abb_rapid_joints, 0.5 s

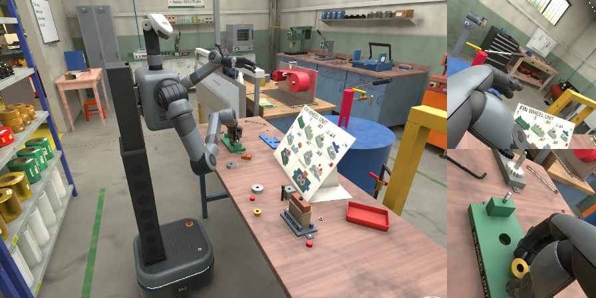R joints 11 27 -49 124 14 -72 21, 433 9 856, 0 2 -100, 75 66 1, 30, tips 16 23 123, 26 70 125, 6 69 124, -14 43 56. L joints 32 55 -9 113 -83 47 -125, 511 44 1260, -9 -95 -28, -99 11 -6, 96, tips 17 13 122, 29 -106 123, 6 -107 125, -18 -107 121. Torso joints 673. Base. Camera -116 -1242 1485, 32 84 -44, 93 -37 -3
T_ROB_R: MoveAbsJ [10.6,26.8,-49.1,124.2,14.3,-72.4,20.7], vmax, fine, tool0;
T_ROB_R: g_MoveTo 30.5;
T_ROB_R: Set_thumb [16.3,22.8,123.1];
T_ROB_R: Set_index [25.6,70.2,124.8];
T_ROB_R: Set_middle [5.6,69.4,124.2];
T_ROB_R: Set_ring [-13.5,42.6,56.4];
T_ROB_L: MoveAbsJ [31.8,55.1,-9.0,112.9,-83.1,46.7,-124.7], vmax, fine, tool0;
T_ROB_L: g_MoveTo 96.0;
T_ROB_L: Set_thumb [16.8,12.6,122.0];
T_ROB_L: Set_index [29.1,-106.0,123.5];
T_ROB_L: Set_middle [5.6,-106.9,124.6];
T_ROB_L: Set_ring [-18.0,-107.0,121.0];
Set_torso [673.4];
Set_base [0.0,0.0,0.0];

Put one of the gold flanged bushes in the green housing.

T_ROB_R: MoveAbsJ [12.1,26.6,-47.9,126.7,15.7,-75.8,21.0], vmax, fine, tool0;
T_ROB_R: g_MoveTo 31.3;
T_ROB_R: Set_thumb [16.8,23.0,123.4];
T_ROB_R: Set_index [25.3,70.6,124.8];
T_ROB_R: Set_middle [5.6,69.7,124.1];
T_ROB_R: Set_ring [-13.4,40.6,64.6];
T_ROB_L: MoveAbsJ [31.9,55.1,-9.0,112.9,-83.1,46.7,-124.7], vmax, fine, tool0;
Set_base [-0.2,0.0,0.0];
